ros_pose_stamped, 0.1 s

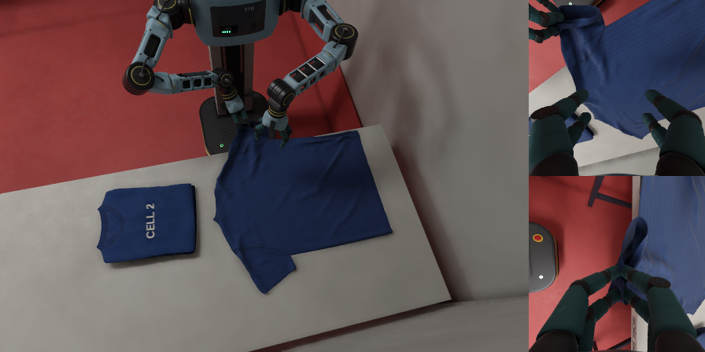R 365 -35 60, 44 28 -85, 89 0 46, 0, tips 18 -2 130, 19 10 132, -19 14 130, -19 -1 130. L 541 30 227, 16 -11 -98, 54 84 -1, 75, tips 19 46 131, 19 -45 131, -19 -45 131, -19 45 131. Base. Camera 1115 -187 1362, -36 13 -93, 22 97 5
right_pose: {position: {x: 0.3654, y: -0.0352, z: 0.0599}, orientation: {x: 0.655, y: 0.704, z: 0.263, w: 0.070}}
right_gripper: {position: 0.0000}
right_thumb: {thumb_x: 0.0181, thumb_y: -0.0020, thumb_z: 0.1303}
right_index: {index_x: 0.0186, index_y: 0.0096, index_z: 0.1325}
right_middle: {middle_x: -0.0186, middle_y: 0.0144, middle_z: 0.1303}
right_ring: {ring_x: -0.0186, ring_y: -0.0012, ring_z: 0.1301}
left_pose: {position: {x: 0.5412, y: 0.0302, z: 0.2272}, orientation: {x: 0.278, y: 0.955, z: -0.031, w: 0.095}}
left_gripper: {position: 0.0747}
left_thumb: {thumb_x: 0.0189, thumb_y: 0.0457, thumb_z: 0.1309}
left_index: {index_x: 0.0186, index_y: -0.0452, index_z: 0.1310}
left_middle: {middle_x: -0.0186, middle_y: -0.0454, middle_z: 0.1312}
left_ring: {ring_x: -0.0186, ring_y: 0.0451, ring_z: 0.1309}
base: {forward: 0.0000, left: 0.0000, turn_left: 0.000}

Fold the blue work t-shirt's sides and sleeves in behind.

right_pose: {position: {x: 0.3638, y: -0.0393, z: 0.0584}, orientation: {x: 0.663, y: 0.701, z: 0.247, w: 0.088}}
right_thumb: {thumb_x: 0.0188, thumb_y: 0.0218, thumb_z: 0.1145}
right_index: {index_x: 0.0186, index_y: -0.0292, index_z: 0.1044}
right_middle: {middle_x: -0.0186, middle_y: -0.0194, middle_z: 0.1094}
right_ring: {ring_x: -0.0186, ring_y: 0.0308, ring_z: 0.1045}
left_pose: {position: {x: 0.5345, y: 0.0814, z: 0.2406}, orientation: {x: 0.236, y: 0.969, z: -0.020, w: 0.073}}
left_gripper: {position: 0.0752}
left_thumb: {thumb_x: 0.0189, thumb_y: 0.0459, thumb_z: 0.1309}
left_middle: {middle_x: -0.0186, middle_y: -0.0455, middle_z: 0.1308}
left_ring: {ring_x: -0.0186, ring_y: 0.0455, ring_z: 0.1309}
base: {forward: -0.0002, left: 0.0000, turn_left: 0.000}
